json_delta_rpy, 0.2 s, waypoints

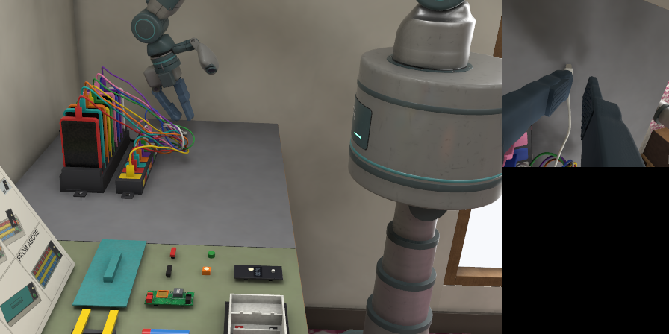R 558 -252 59, -35 -5 -93, -93 16 34, 17. Base. Camera 444 1160 539, -4 -91 -40, -100 2 4

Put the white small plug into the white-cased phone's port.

{"arm": {"position": {"x": 0.7, "y": -1.9, "z": -12.4}, "rotation": {"roll": 0.1, "pitch": 0.0, "yaw": 6.5}}}
